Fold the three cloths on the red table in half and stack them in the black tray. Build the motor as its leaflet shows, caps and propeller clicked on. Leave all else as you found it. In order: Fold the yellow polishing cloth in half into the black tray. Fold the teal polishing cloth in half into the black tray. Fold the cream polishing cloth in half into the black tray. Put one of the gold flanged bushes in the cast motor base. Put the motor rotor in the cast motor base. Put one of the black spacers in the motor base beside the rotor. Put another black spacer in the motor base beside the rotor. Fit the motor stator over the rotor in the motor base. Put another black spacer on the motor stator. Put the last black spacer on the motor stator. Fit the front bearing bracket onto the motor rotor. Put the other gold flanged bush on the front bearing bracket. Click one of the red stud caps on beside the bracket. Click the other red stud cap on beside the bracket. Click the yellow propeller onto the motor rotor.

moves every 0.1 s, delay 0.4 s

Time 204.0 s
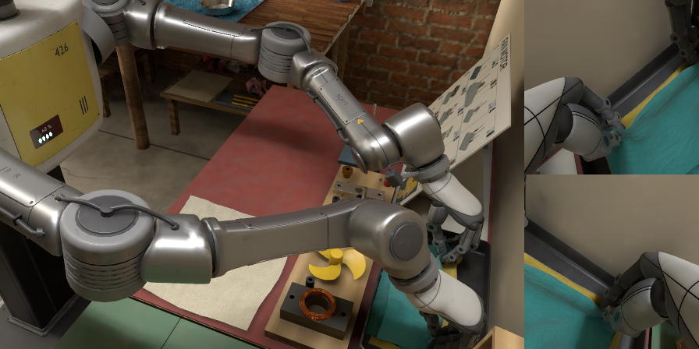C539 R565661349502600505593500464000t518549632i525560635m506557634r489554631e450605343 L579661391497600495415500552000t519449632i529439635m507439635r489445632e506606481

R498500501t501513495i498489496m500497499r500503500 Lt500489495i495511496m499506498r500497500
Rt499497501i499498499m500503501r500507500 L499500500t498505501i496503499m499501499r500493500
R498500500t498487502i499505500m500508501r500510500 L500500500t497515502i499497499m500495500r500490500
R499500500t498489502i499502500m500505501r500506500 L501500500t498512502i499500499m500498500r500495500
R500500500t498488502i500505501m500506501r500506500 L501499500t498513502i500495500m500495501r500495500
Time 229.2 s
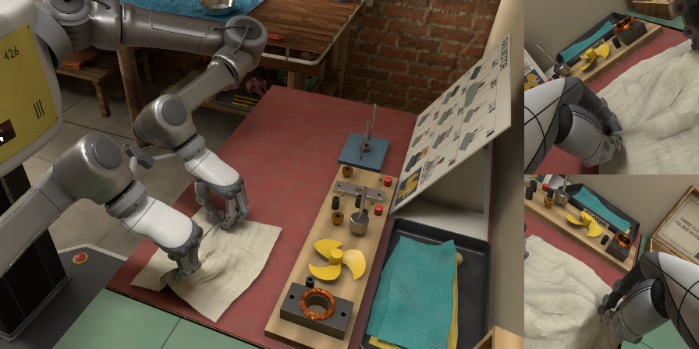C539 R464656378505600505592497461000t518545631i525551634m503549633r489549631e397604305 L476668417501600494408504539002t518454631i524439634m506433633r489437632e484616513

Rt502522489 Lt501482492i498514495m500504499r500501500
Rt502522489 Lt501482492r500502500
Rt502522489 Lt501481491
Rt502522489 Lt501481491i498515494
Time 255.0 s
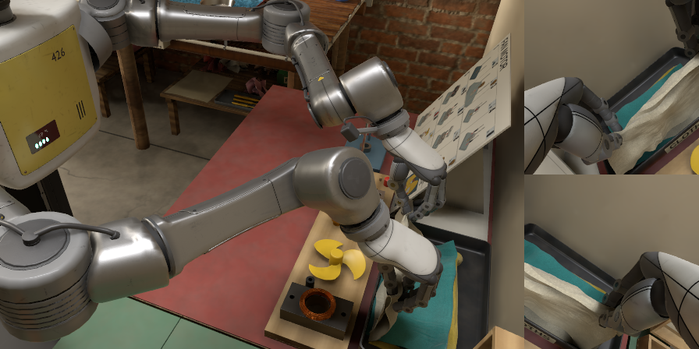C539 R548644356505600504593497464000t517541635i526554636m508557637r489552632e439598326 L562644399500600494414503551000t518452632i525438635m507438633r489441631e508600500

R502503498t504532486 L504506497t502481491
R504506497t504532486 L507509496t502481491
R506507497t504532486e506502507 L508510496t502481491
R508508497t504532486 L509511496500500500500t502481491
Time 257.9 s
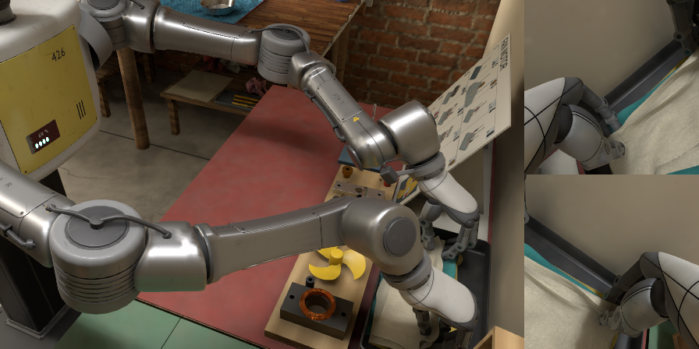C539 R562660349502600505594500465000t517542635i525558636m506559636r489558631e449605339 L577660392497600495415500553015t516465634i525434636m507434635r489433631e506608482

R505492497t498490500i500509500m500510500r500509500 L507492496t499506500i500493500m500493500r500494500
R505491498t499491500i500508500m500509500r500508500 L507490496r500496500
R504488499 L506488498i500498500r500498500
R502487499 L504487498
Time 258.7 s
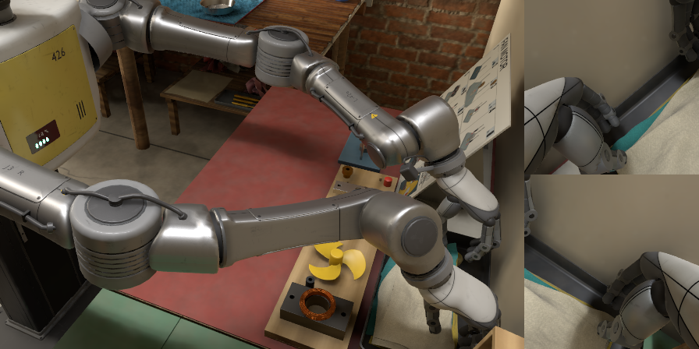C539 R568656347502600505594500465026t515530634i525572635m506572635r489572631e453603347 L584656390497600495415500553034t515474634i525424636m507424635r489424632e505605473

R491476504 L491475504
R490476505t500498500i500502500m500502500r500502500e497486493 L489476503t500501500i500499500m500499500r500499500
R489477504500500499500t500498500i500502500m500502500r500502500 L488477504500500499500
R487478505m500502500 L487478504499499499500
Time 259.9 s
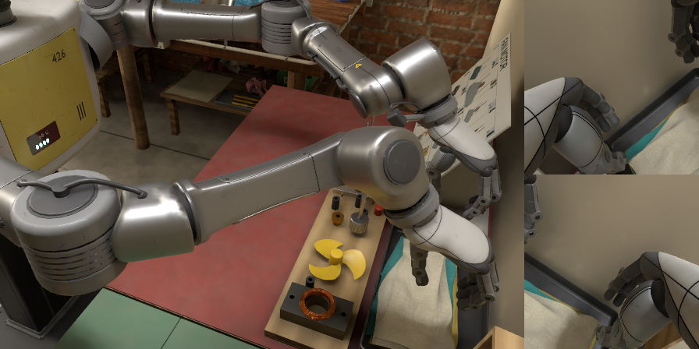C539 R560633351505600504593496464037t514524634i525578635m507577635r489578631e446590334 L576633392500600494414503551038t514476634i525422636m507422635r489422632e507593485

hold
hold
L497496501
Rt500501500m500499500r500499500 L495492502
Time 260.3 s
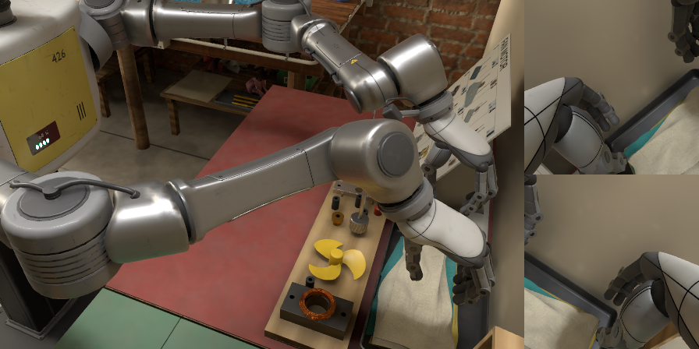C539 R558631352505600504593496464040t514523634i525578635m507579635r489579631e445590333 L574631393500600494414503551039t514477634i525421636m507421635r489420632e508593486

R499500502 L493486504500499500500e500491502
R499500503i500499500 L491481507
R500500505t500505499i500498500m500499500 L490477510500498499500
R501502506t500501500i500499500r500499500 L488477512500498500500
R503502509t500503500i500499500 L488477515
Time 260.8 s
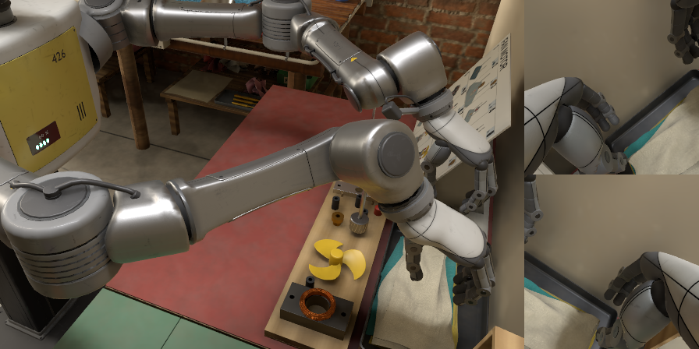C539 R558631352505600504593496464039t514523634i525578635m507579635r489579631e445590333 L574630393500600494414503551039t514477634i525421636m507421635r489420632e508592487

R504503512499499499500t501510498i500495499m500497499r500498500 L487479518
R506504517498499498500t500499500i500501500m500501500 L488482522
R508506521498499497500t500506499i500496500m500498500r500498500 L489483526
R511509526498499497500t499495501i500501501m500500501 L491486531500501500500
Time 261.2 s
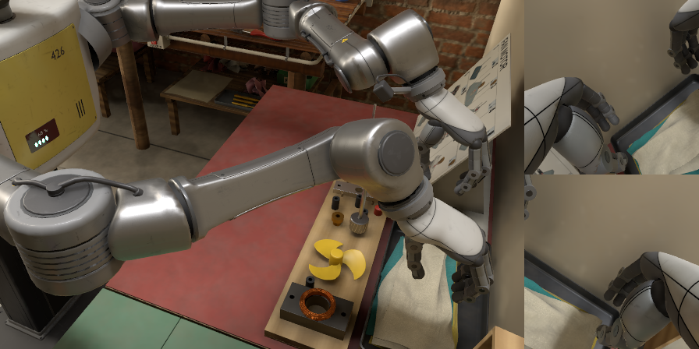C539 R559632353505600504593497464035t515526634i525577635m507577635r489578631e446590334 L570622396501600494413504549040t514477634i525421636m507421635r489420632e508587492

R512510528498499497500t499500500m500500501r500498500 L493487534
R513511530498498497500t500508498i500495499m500497499 L495490535500502501500e495493530
R512512528498498496500t500498501i500499500m500499500 L497493534500502501500
R511512525499499496500t500506499i500495499m500497499e510509522 L499495533501505500500
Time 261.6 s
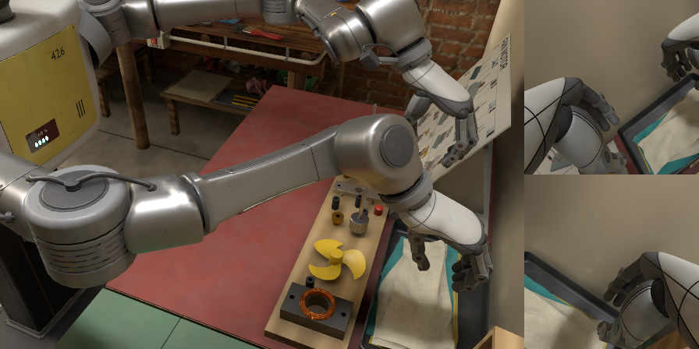C539 R562634360507600502594494466031t515529633i525575635m507577635r489576631e449591338 L565614405501600494413504549040t514477634i525421636m507421635r489420632e507583501

R510512522499499497500t499494502i500502501m500500501 L501498532501508500500
R509512520499499497500 L502500531500511501500
R508514520499498497500t499495501 L504502532500511501500
R507514518500498497500 L505503530500511500500
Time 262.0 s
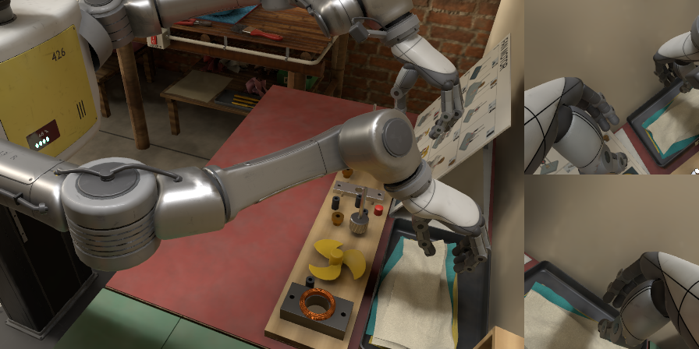C539 R567638370511599500594490468025t516533633i525572635m507575635r489574631e453596347 L564611417501600493414504551040t514477634i525421636m507421635r489420632e505581516

R506513516500499497500 L505504528500510500500
R505511512 L505504524500509500500
R503510510499499498500 L504504520500507500500
R502507507 L503503514500505500500
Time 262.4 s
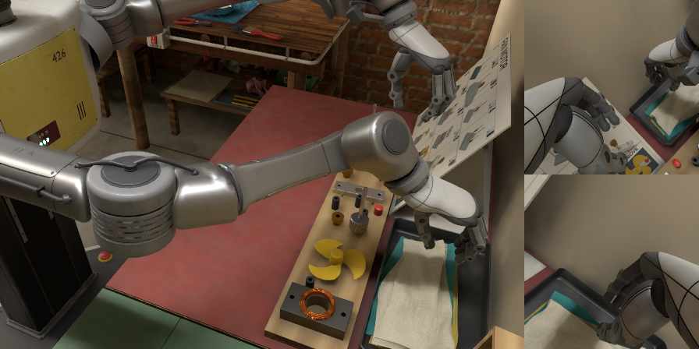C539 R572645380515599498594485470030t515528634i525573636m507574636r489574631e457599354 L565611432500600494422504562040t514477634i525421636m507421635r489420632e502582527

R500504504 L502502509500503500500
R499501501500500499500 L501500504
hold
L498499499
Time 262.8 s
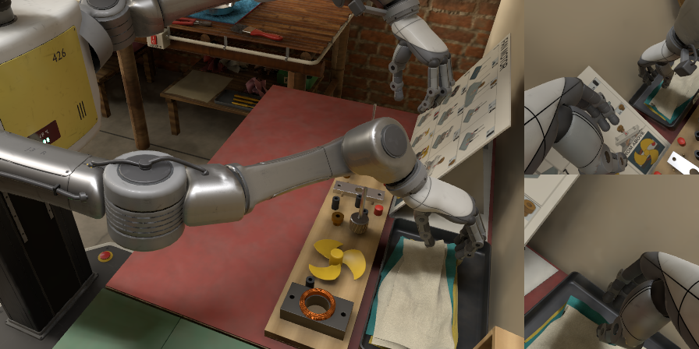C539 R575650386518598498594482471030t515527634i525573636m507574636r489574631e458603360 L567613443499600493430504572040t514477634i525421636m507421635r489420632e499583535

R499498500
hold
hold
hold
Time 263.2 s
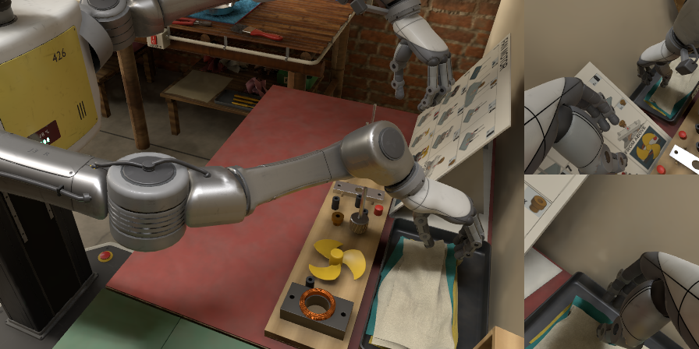C539 R576651387519598497594481472030t515527634i525573636m507574636r489574631e458604361 L568614446499600493432504574040t514477634i525421636m507421635r489420632e499584536

hold
R497499499
L498498499
hold
R498498499
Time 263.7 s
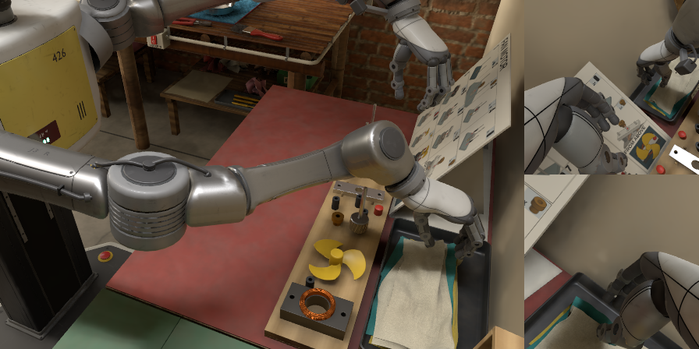C539 R576651388519598498594481472030t515527634i525573636m507574636r489574631e459604361 L568614446499600493432504574040t514477634i525421636m507421635r489420632e499584536

hold
hold
R501504502
R503508505
R503512507
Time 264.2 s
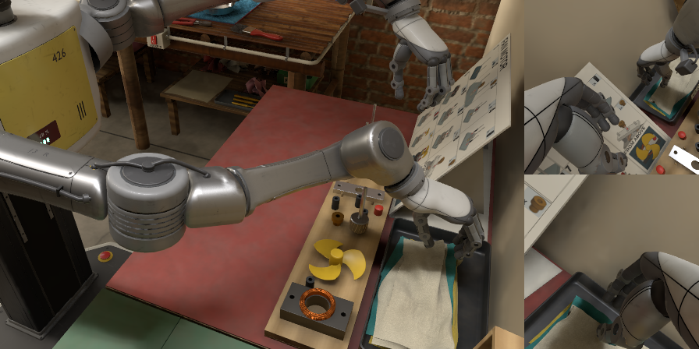C539 R576651387519598498594481472030t515527634i525573636m507574636r489574631e458604361 L568614445499600493432504574040t514477634i525421636m507421635r489420632e499584536

R503512505
R501511503
R499510501
R498508500
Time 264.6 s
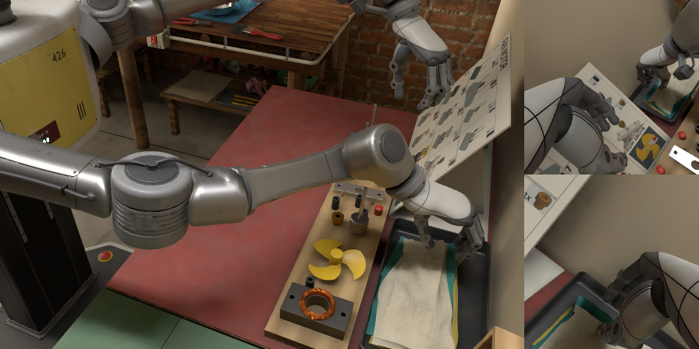C539 R577654389519598498594481472030t515527634i525573636m507574636r489574631e459605363 L568614445499600493432504574040t514477634i525421636m507421635r489420632e499584536

R498506499
hold
hold
Rt500503500i500498500m500497500r500498500
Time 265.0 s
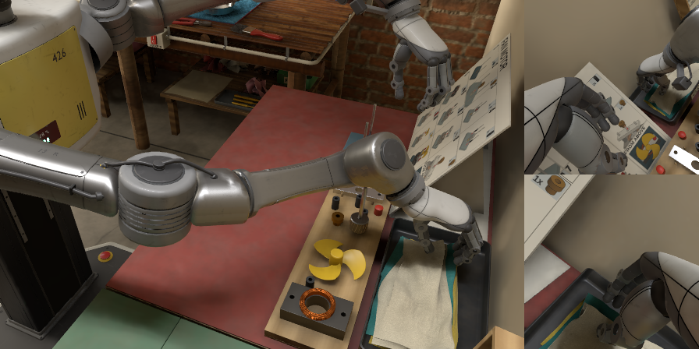C539 R578659390519598498594481472030t515527634i525573636m507574636r489574631e460608367 L568614445499600493432504574040t514477634i525421636m507421635r489420632e499584536

Rt500504499i500497499m500498499
R498499500t501510498i500494499m500497499r500495500
Rt500503500i500497500m500497500r500497500
Rt500502500i500499500m500499500
Rt500508498i499495499m500497499r500499500
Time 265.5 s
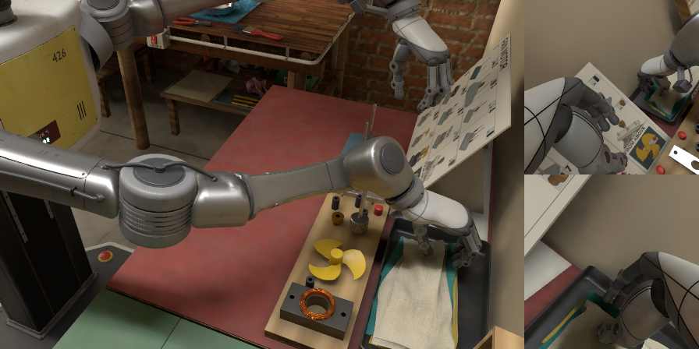C539 R578660390519598498594481472030t515528634i525573636m507574636r489574631e460610367 L568614445499600493432504574040t514477634i525421636m507421635r489420632e499584536

Rt500500501i500498500m500498500r500498500
Rt499498500i500501500m500500501r500497500
Rt500503499i500498499m500498500
Rt500500501i500500501m500498500
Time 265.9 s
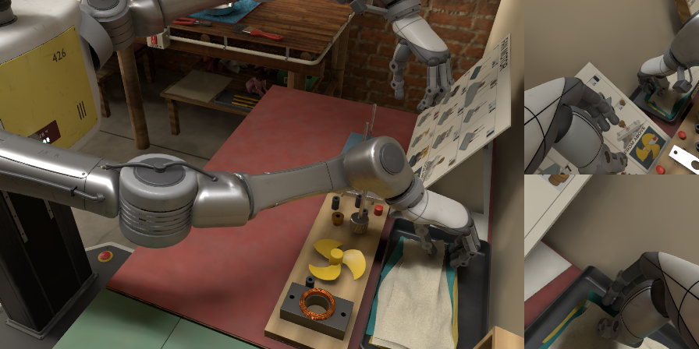C539 R578660390519598498594481472020t516533634i525568635m507570635r489570631e460610367 L568614445499600493432504574040t514477634i525421636m507421635r489420632e499584536

Rt500503500i500499500
Rt500509498i500495499m500497499
Rt500500501i500498500m500498500r500498500
Rt500499500i500501500m500500501
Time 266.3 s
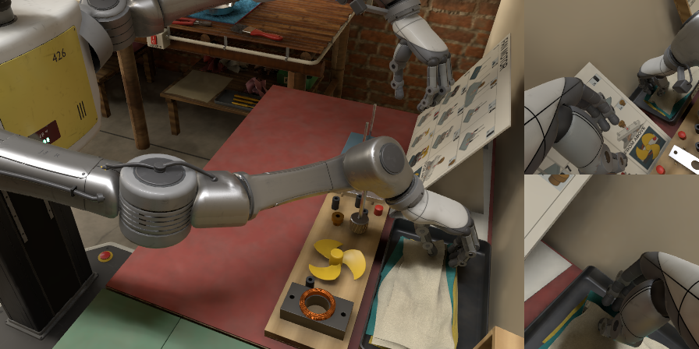C539 R578660390519598498594481472018t516534634i525567635m507569635r489568631e460610367 L568614445499600493432504574040t514477634i525421636m507421635r489420632e499584536

Rt500503499i500498500m500498500r500498500
Rt500498500i500500501m500498500
Rt500503499i500498499m500499499r500497500
Rt499496501i500501500m500499500r500499500
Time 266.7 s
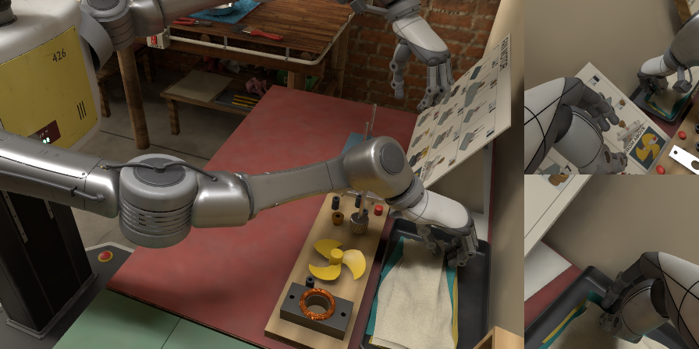C539 R578660390519598498594481472006t517542633i524563634m506565635r489566631e460610367 L568614445499600493432504574040t514477634i525421636m507421635r489420632e499584536

Ri500499500m500501500r500498500
Rt500505499i500496500m500498500
Rt501514495i499491497m500496498
Rt502519493i499489496m500494498
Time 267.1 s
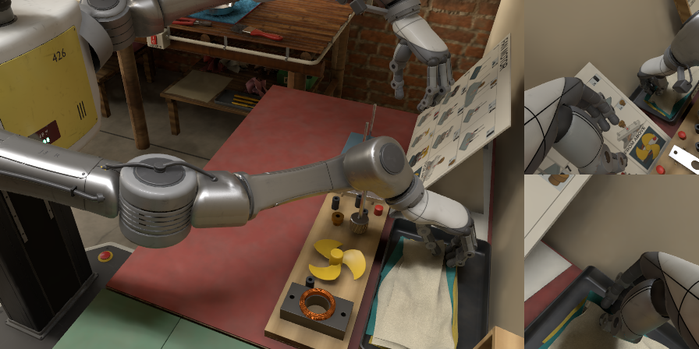C539 R578660390519598498594481472007t517540633i524562635m506564635r489563631e460610367 L568614445499600493432504574040t514477634i525421636m507421635r489420632e499584536

Rt499495502i501502501m500499501
Rt498496502i500502501m500502501r500497500
Rt499504499i499496499m499500500r500495500
Rt501516494i498490497m500496498r500495500
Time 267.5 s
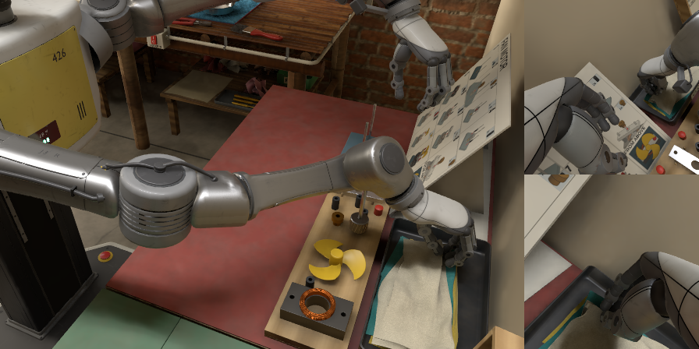C539 R578660390519598498594481472000t518546631i524558634m506561634r489562631e460610367 L568614445499600493432504574040t514477634i525421636m507421635r489420632e499584536

Rt499496502i500502501m500500501r500499500
Rt499496502i501499501m501498501r500497500
Rt499498503i500497501m500498502r500495500
Rt500502501i500496500m500496500
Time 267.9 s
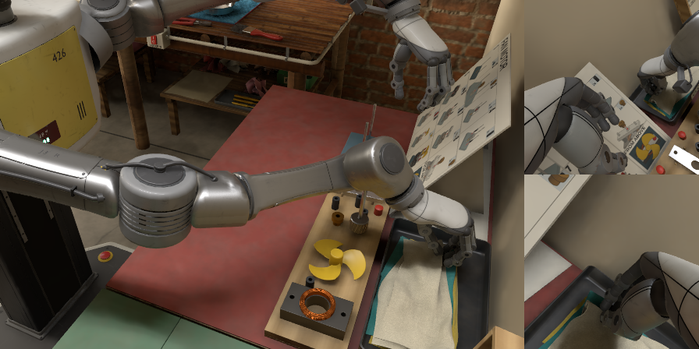C539 R578660390519598498594481472000t518546632i524558634m506561634r489559631e460610367 L568614445499600493432504574040t514477634i525421636m507421635r489420632e499584536

Rt501504500i500494499m500495500r500496500
Rt501506500i500494499m500495500
Rm500495500
R497496499t501507498m500499499
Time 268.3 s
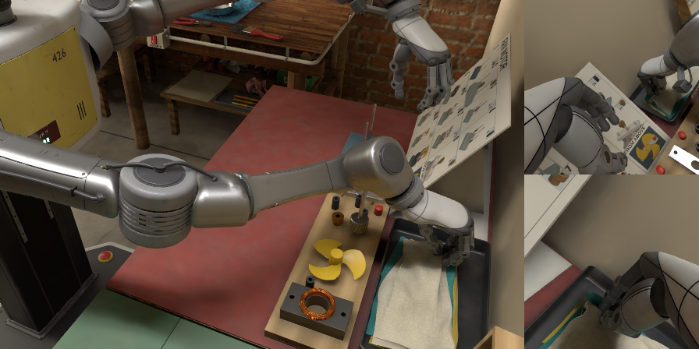C539 R578660390519598498594481472000t517543634i525558636m507559635r489556632e460610367 L568614445499600493432504574040t514477634i525421636m507421635r489420632e499584536

R497494499t502518494i497491497m499495498
R498491499t503526490i496487495m499493497
R498491500t503527490i496486494m499492497
R498491500t503525490e501493504
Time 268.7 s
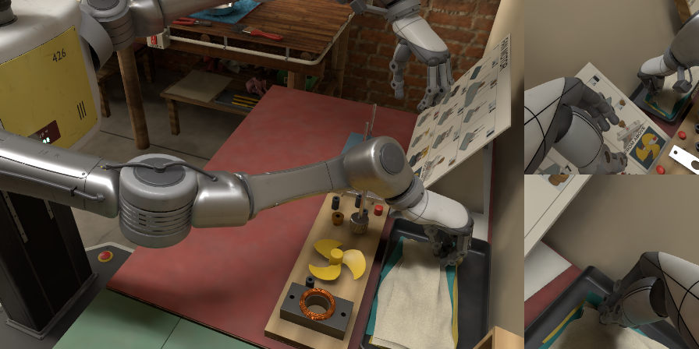C539 R578660390519598498594481472000t517544636i526554636m507554636r489552632e460610367 L568614445499600493432504574040t514477634i525421636m507421635r489420632e499584536

R498492500t503525490
R498494500t500499499i497502500m501503500r500504500
hold
L499499499
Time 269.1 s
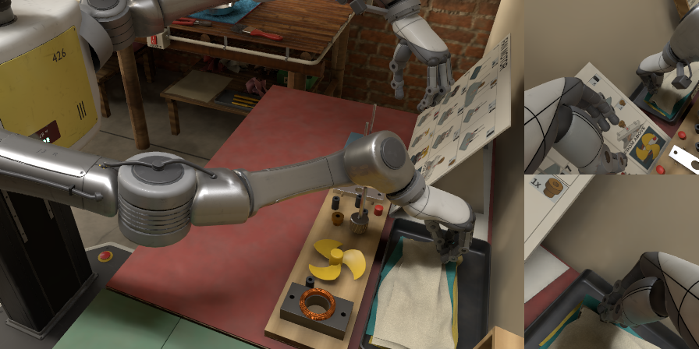C539 R578657390519598497594481472000t518547635i527553635m506551635r489552632e460608367 L568614445499600493432504574040t514477634i525421636m507421635r489420632e499584536

hold
Ri501502500
Ri501502500
hold
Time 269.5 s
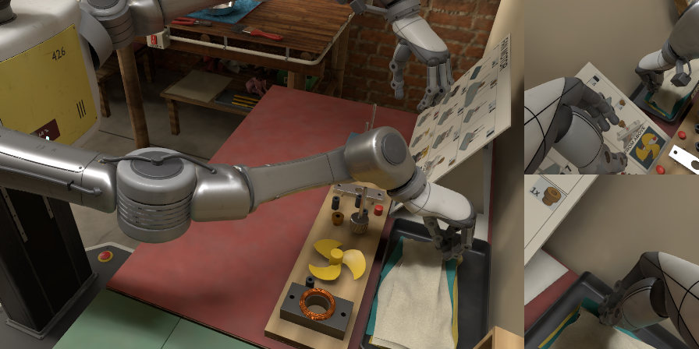C539 R578656390519598498594481472000t517543635i525553635m506553635r489555632e460606366 L568614445499600493432504574040t514477634i525421636m507421635r489420632e499584536

Rt501503499
Ri500503500
hold
hold
Ri501502500
hold
hold
Ri501503500
hold
hold
Rt501502499
hold
Rt501503499
Rt501504499i500502500
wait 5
Ri501503500
Ri501503500
Ri501503500
Rt501503499i501503500
Ri501503500
hold
R497498499501500501500t500501499i501505501m500501500r500501500
R495497499501500503500i501505501r500500499
R495497499501500503500t500497499i501508501m500504500r500503500
Rt499494500i502514502m500508500r500507500
Rt499491500i501514501m500510500r500510500
Rt498490500i500515499m500511500r500511500
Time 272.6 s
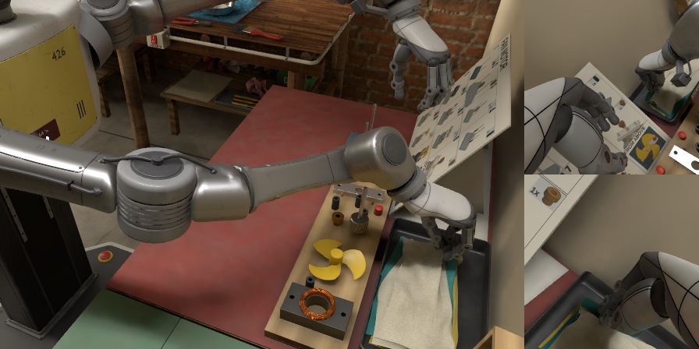C539 R578655390519598498594482472000t517543635i525553635m507554635r489556632e460606366 L568614445499600493432504574040t514477634i525421636m507421635r489420632e499584536

Rt499492500i499511498m500509500r500509500
Ri500506499
Ri500502500
Rt500499500i500499500
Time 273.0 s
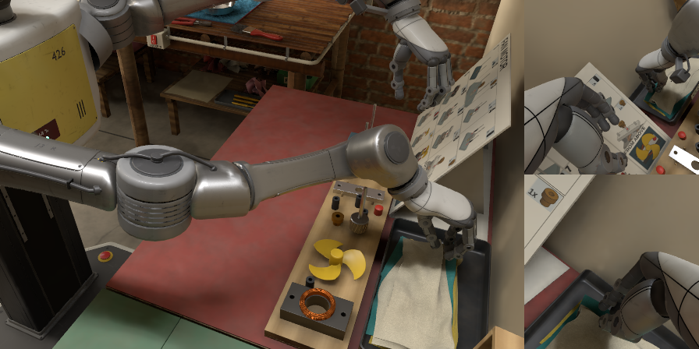C539 R577655390516599499595484472005t517539634i526559637m507560635r489560631e460605366 L568614445499600493432504574040t514477634i525421636m507421635r489420632e499584536

R498500500i499500500m500501500r500501500
R498502499
R498505499r500501500
R498508499
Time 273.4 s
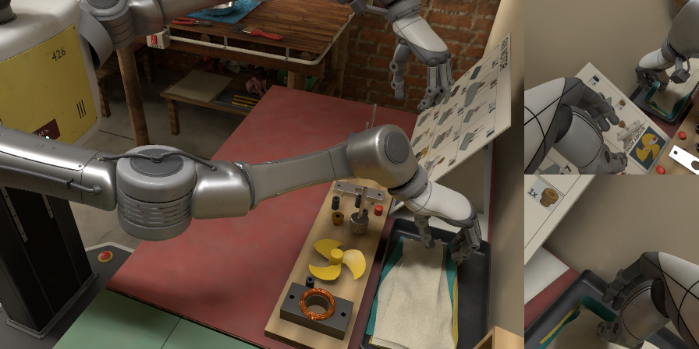C539 R577655390516599499595484472026t515529634i526572636m507571635r489571631e460605366 L568614445499600493432504574040t514477634i525421636m507421635r489420632e499584536

R498509500
R498509500
R498508500
R498506499
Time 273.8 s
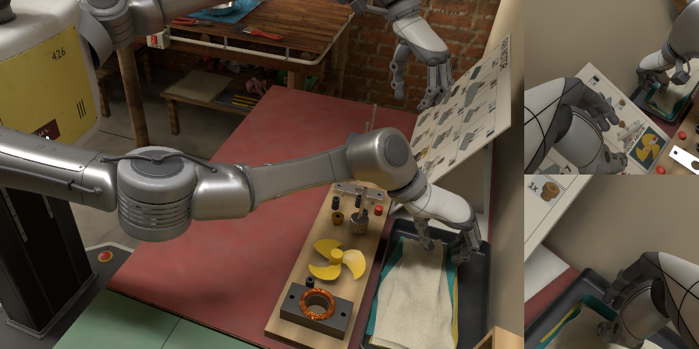C539 R577657390516599499595484472026t515529634i525572636m507571635r489572631e460606367 L568614445499600493432504574040t514477634i525421636m507421635r489420632e499584536

R498503499
hold
hold
Rt500502500i500497499m500498500r500498500
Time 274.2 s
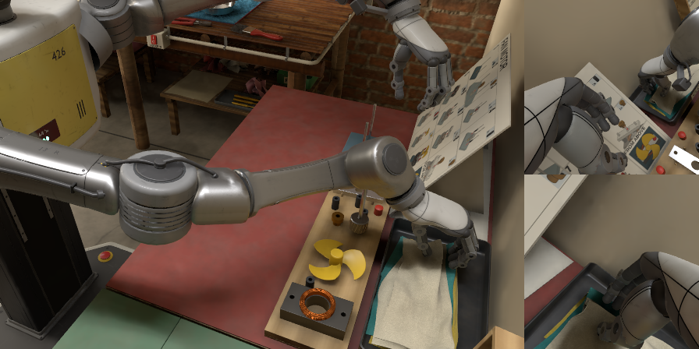C539 R577661390516599499595484472026t515529634i525572636m507571635r489572631e460608368 L568614445499600493432504574040t514477634i525421636m507421635r489420632e499584536

Rt500504499i500496499m500499500r500495500
Rt500500501i500499500r500497500
Rt500501500
Rt500506498i500497499m500498499r500497500
Rt500502500i500498500m500498500r500499500
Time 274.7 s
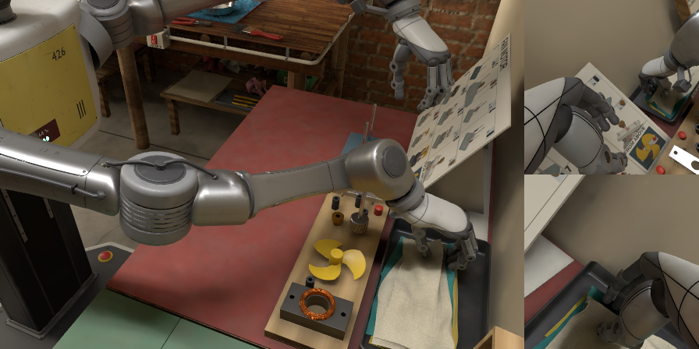C539 R577662390516599499595484472024t515530634i525570635m507571635r489571631e460609368 L568614445499600493432504574040t514477634i525421636m507421635r489420632e499584536

Rt500502500m499500500r500498500
Rt500507499i500496499m500499500r500498500
Rt500500501i500499500m500499500r500501500
Rt500502500i500498500m500499500r500499500
Rt499496501i500502501m500501501
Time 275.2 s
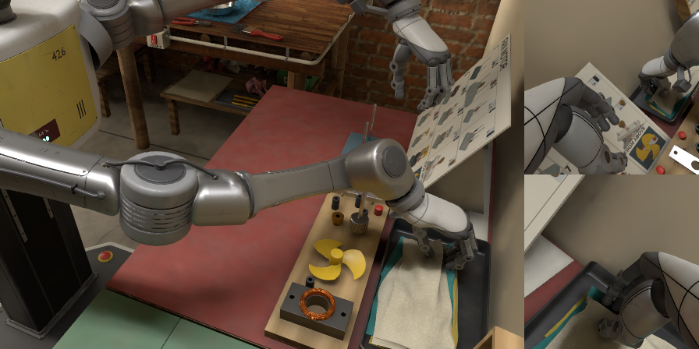C539 R577661390516599499595484472018t516534634i525568635m507569635r489567631e460609368 L568614445499600493432504574040t514477634i525421636m507421635r489420632e499584536

Rt500501500i500498500m500498500r500498500
Rt500502500i500499500m500499500r500497500
Rt501511497i499494498m500497499r500497500
Rt500501500i500499500m500498500r500501500
Rt500501500i500499500m500499500r500499500
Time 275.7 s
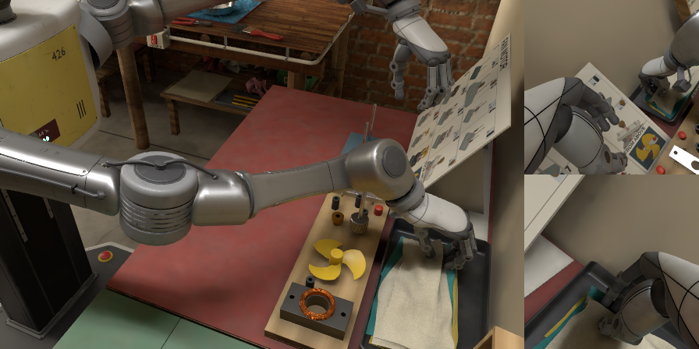C539 R577661390516599499595484472016t516535634i525566635m506569635r489565631e460609368 L568614445499600493432504574040t514477634i525421636m507421635r489420632e499584536

Rt500504499i500498500m500499500r500498500
Rt500499501i500500501r500498500
Rt499497501m500499501
Rt500503499i500498499m500498499r500498500
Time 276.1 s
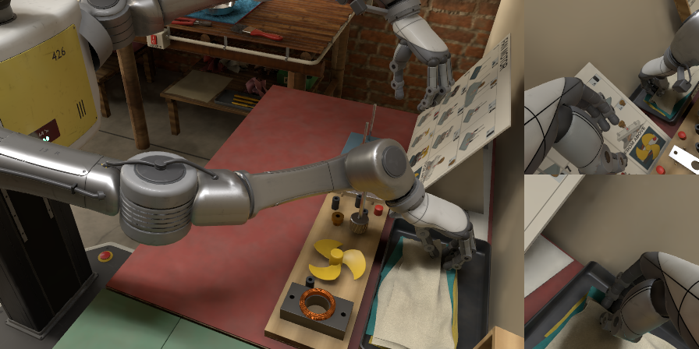C539 R577661390516599499595484472008t517541633i524563635m506566635r489564631e460609368 L568614445499600493432504574040t514477634i525421636m507421635r489420632e499584536

Rt500499500i500499499m500499500r500501500
Ri500499500r499500500
Rt500504499i500497500m500498500r500497500
Rt500499501i500500501m500499501r500497500
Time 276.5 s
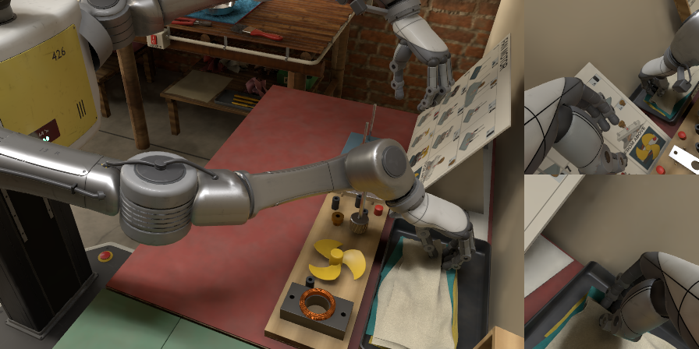C539 R577661390516599499595484472009t517539634i525563636m506565635r489562631e460609368 L568614445499600493432504574040t514477634i525421636m507421635r489420632e499584536

Rt500502501i500497500m500496500r500495500
Rt500501501i500496500m500496500r500495500
Rt501504500m500495500r500495500
Rt501505500i500495500m500495500r500495500
Rt501506500i500495500m500495500r500496500
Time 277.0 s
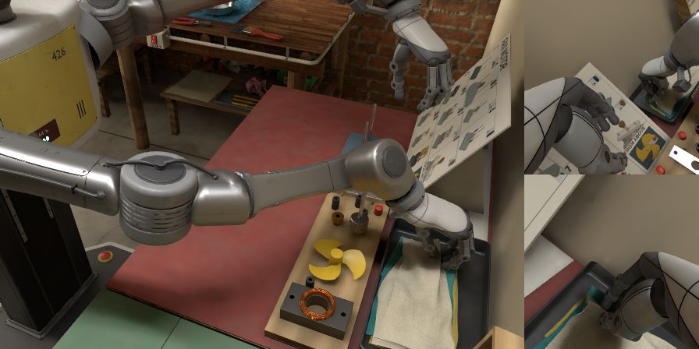C539 R577661390516599499595484472003t517543633i524560635m506563635r489559631e460609368 L568614445499600493432504574040t514477634i525421636m507421635r489420632e499584536

Rt501507500i500494499m500494500
Rt501503499i500494498m500493499
Rt502511497i498493498m500496498
Rt503521493i497489496m499494496
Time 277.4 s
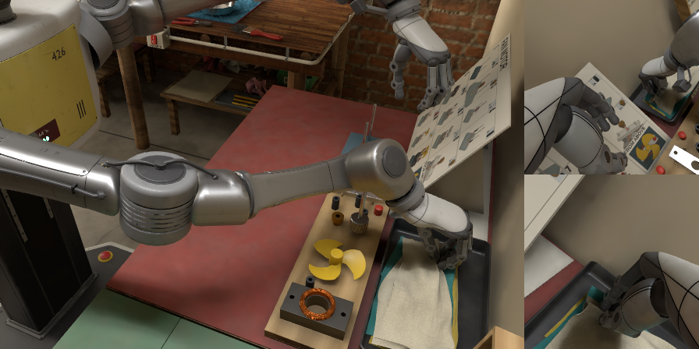C539 R577661390516599499595484472000t517542635i525558636m506559636r489554632e460609368 L568614445499600493432504574040t514477634i525421636m507421635r489420632e499584536

Rt504530489i496486494m499492495
Rt504530489i496485494
Rt504530488
Rt504530488
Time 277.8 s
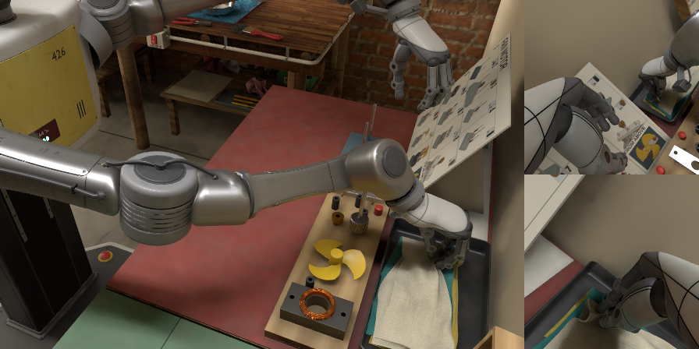C539 R577661390516599499595484472000t517540636i526555636m507556637r489551632e460609368 L568614445499600493432504574040t514477634i525421636m507421635r489420632e499584536

R497496500t504530488
R497493500t504530488
R498491499t504530488
R498491500t504530488
R498490500t504530488
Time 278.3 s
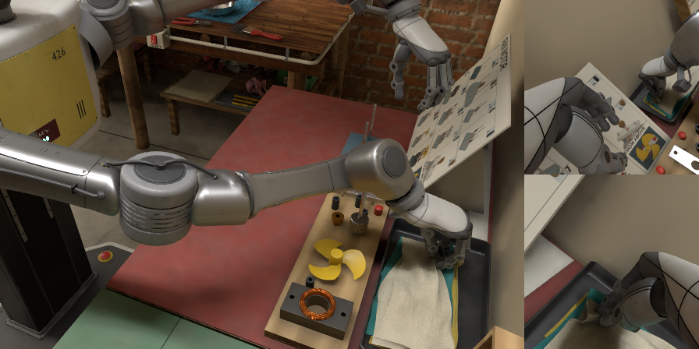C539 R577661390516599499595484472000t517542636i526553635m506557637r489551632e460609368 L568614445499600493432504574040t514477634i525421636m507421635r489420632e499584536

R498491500t504530488
R498494499t504530488
Rt504530488
Rt504530488
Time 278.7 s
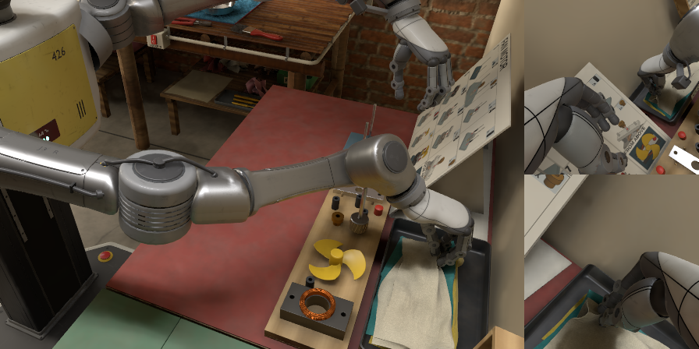C539 R577659390516599499595484472000t517542636i526553635m506557637r489551632e460608367 L568614445499600493432504574040t514477634i525421636m507421635r489420632e499584536

Rt504530488
Rt504530488
R497502500t504530488
R497505500t504530488
R498508500t504530488
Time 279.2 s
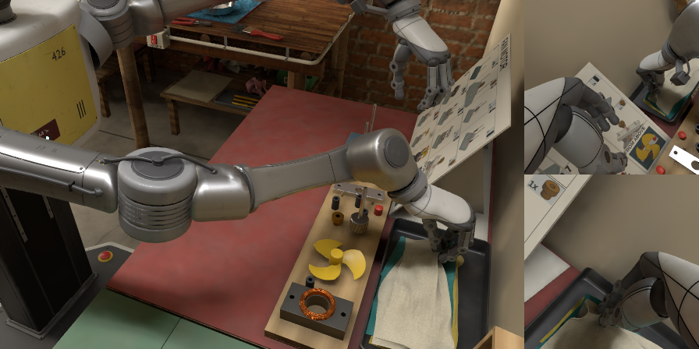C539 R577657390516599499595484472000t517542636i526553635m506557637r489551632e460607367 L568614445499600493432504574040t514477634i525421636m507421635r489420632e499584536

R499507499t504530488
R501505498500500501500t504530488
R503502497501500502500t504530488
R504500497501500502500t504530488
R505499497501500502500t504530488
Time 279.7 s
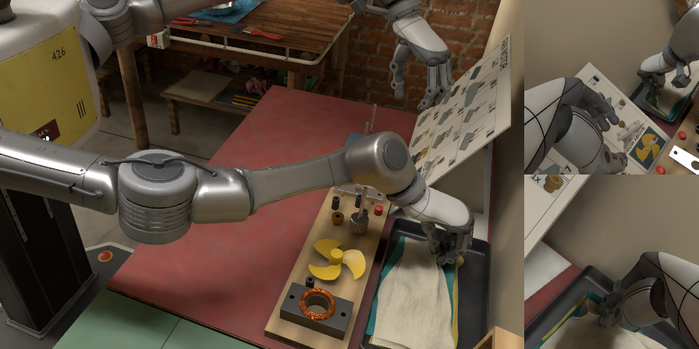C539 R577659390516599499595484472000t517542636i526553635m506557637r489551632e460608367 L568614445499600493432504574040t514477634i525421636m507421635r489420632e499584536

R505498497500500502500t504530488
R503498498500500502500t504530489
R499498499t504530489e502497535
R497497499t504530488e500495518
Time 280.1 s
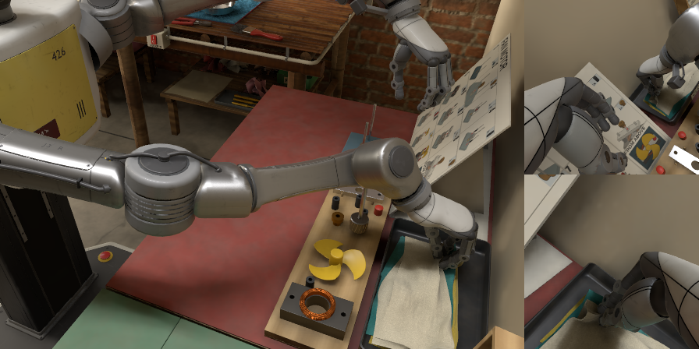C539 R579661389513599500595487472000t517542636i526553635m506557637r489551632e461608373 L568614445499600493432504574040t514477634i525421636m507421635r489420632e499584536

Rt503527489e499497506
R495497499t503526489
Rt503526490
Rt503526490
